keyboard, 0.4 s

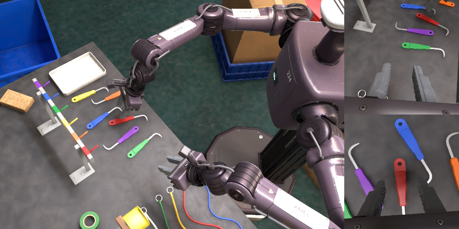R -121 1005 583, -38 92 -12, -31 0 95, 47. L 45 894 331, -59 69 42, 64 8 77, 32. Camera 1088, 6 87 49, 100 -7 0

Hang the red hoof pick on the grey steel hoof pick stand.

R> f5 s2 L> d19 r6 s21 k2 l1
